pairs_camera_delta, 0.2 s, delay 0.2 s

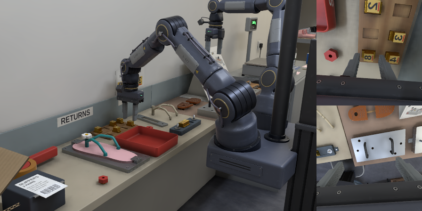R 272 -259 1867, -4 96 27, 59 -20 78, 110. L -123 50 1649, -4 96 27, -86 -17 49, 39. Camera 1351, 4 -96 -27

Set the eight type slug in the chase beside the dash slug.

R: position x=+0 y=+0 z=+0 rotation rx=+0.1 ry=+0.0 rz=+0.0 | L: position x=+1 y=+16 z=+5 rotation rx=+0.0 ry=+0.1 rz=+0.0
